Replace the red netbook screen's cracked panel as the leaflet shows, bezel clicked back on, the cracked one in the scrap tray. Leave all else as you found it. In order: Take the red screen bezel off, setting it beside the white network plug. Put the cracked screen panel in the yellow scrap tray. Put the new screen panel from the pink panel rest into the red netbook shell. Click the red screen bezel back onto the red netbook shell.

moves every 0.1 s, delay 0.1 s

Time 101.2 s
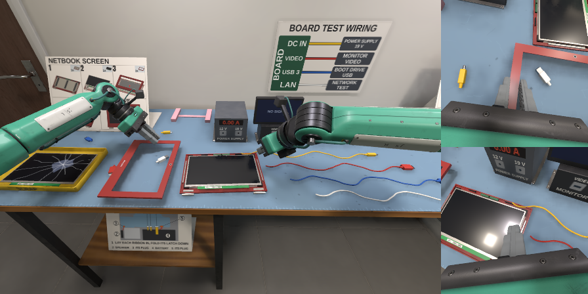C538 R527599364467578553586501552000e628542294 L438606393563578496494500400017e369568308 E500538

hold
hold
L506499495500492501500
L512499491500485500500
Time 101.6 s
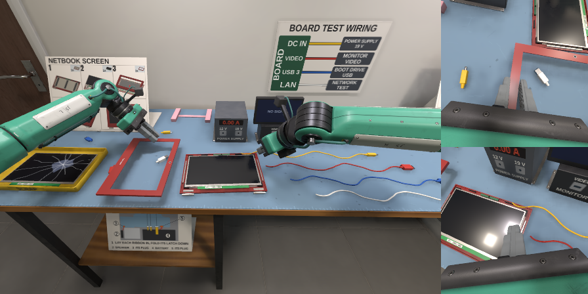C538 R527599364467578553586501552000e628542294 L439606392562578498498499400017e367568307 E500538

L514499488501482500500
L513499487500482500500
L513498488500482499500
L513499488500482499500
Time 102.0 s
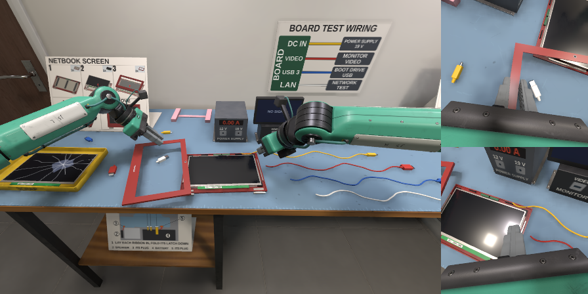C538 R527599364467578553586501552000e628543295 L445606388560578515525500403017e360567301 E500538

L513499488500482500500
L512499488500482500500
L512498488500483500500
L512499487500482499500
